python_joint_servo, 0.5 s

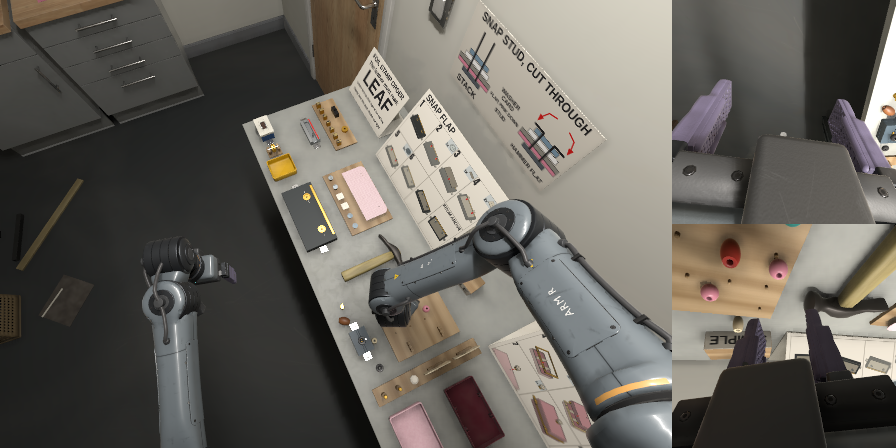R joints 60 12 -139 81 -51 -45 40, 341 -224 103, 31 -35 -88, 75 66 0, 40. L joints -2 -1 3 102 -2 -100 -1, 420 260 264, 0 0 -100, 0 -100 0, 94. Torso joints 755. Base. Camera 215 -9 1043, 36 -6 -93, -17 -99 0
right.servo_j([1.049, 0.205, -2.427, 1.417, -0.897, -0.784, 0.707])
right.gripper.move(0.040)
left.servo_j([-0.035, -0.010, 0.052, 1.786, -0.040, -1.751, -0.012])
left.gripper.move(0.094)
torso.move(0.755)
base.move(0.000, 0.000, 0.000)

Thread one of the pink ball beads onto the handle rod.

right.servo_j([0.989, 0.230, -2.423, 1.326, -0.751, -0.798, 0.510])
left.servo_j([-0.035, -0.009, 0.051, 1.784, -0.040, -1.749, -0.011])
torso.move(0.756)
